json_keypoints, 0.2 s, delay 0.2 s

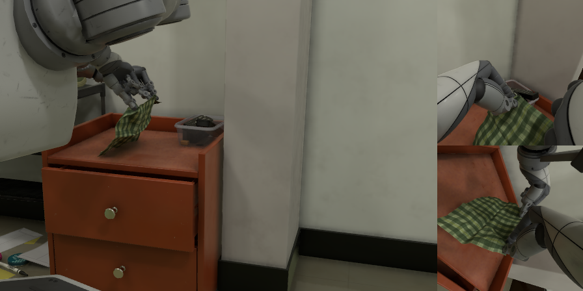R 634 217 547, 16 -53 -83, 93 36 -5, 0, tips 17 41 134, 18 54 135, 7 48 68, -11 47 60. L 758 255 547, 12 -72 -68, -95 11 -28, 0, tips 17 -42 134, 18 -56 136, 7 -48 68, -11 -46 60. Camera -393 -686 789, 82 51 -25, 53 -85 2
{"right": {"points": [614.7, 280.6, 646.6, 624.9, 213.3, 547.3, 643.5, 220.6, 546.3], "thumb": [17.0, 41.1, 134.4], "index": [18.2, 54.2, 135.3], "middle": [6.9, 48.4, 67.8], "ring": [-10.7, 46.9, 60.1]}, "left": {"points": [743.2, 341.1, 629.5, 748.2, 255.7, 544.7, 767.3, 253.6, 550.3], "thumb": [17.2, -42.2, 134.2], "index": [17.9, -56.1, 135.8], "middle": [6.6, -48.4, 68.0], "ring": [-11.2, -46.4, 59.9]}}

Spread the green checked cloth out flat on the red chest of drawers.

{"right": {"points": [615.9, 271.1, 626.3, 621.4, 218.8, 517.9, 640.0, 226.1, 517.2], "thumb": [23.0, 81.3, 112.4], "index": [27.0, 15.1, 110.6], "middle": [6.9, 48.2, 67.6], "ring": [-10.7, 47.0, 60.1]}, "left": {"points": [743.0, 331.5, 613.3, 744.5, 261.0, 515.7, 764.3, 258.1, 520.3], "thumb": [22.7, -81.7, 112.6], "index": [27.0, -14.6, 109.3], "middle": [6.6, -48.4, 67.9], "ring": [-11.4, -45.6, 60.6]}}
